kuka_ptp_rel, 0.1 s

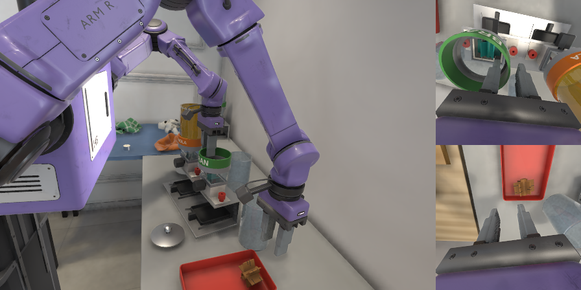R joints 140 -12 4 105 23 -40 -5, 489 -175 173, 1 0 -100, -27 96 0, 34. L joints 136 44 41 125 -49 -74 98, 409 183 237, 0 0 -100, -27 96 0, 30. Torso joints 778. Base. Camera 253 -525 538, 24 90 -36, 97 -22 8

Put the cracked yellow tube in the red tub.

L: PTP_REL {A1 0.69, A2 0.10, A3 0.13, A4 -0.01, A5 0.90, A6 -0.61, A7 -0.12}
